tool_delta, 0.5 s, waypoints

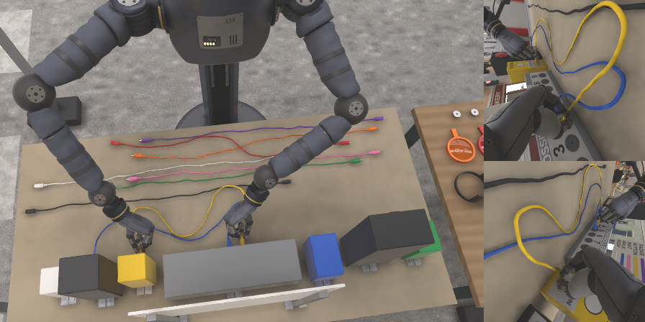R -279 1223 218, -7 66 -75, 96 24 12, 0, tips 16 38 124, 18 54 126, 6 45 63, -10 43 56, -22 42 51. L 29 1227 256, 19 68 -71, 98 -14 13, 0, tips 17 -37 124, 18 -53 125, 6 -44 69, -10 -41 61, -21 -40 55. Base. Camera 1274, 2 92 39, 100 -2 0

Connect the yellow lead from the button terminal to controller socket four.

R499500501501500500513t499490500i497512499m500500509r500498510l501498508 L497500501500500500512t498509501i497488501m500500505r500500504l500500504 B500500500
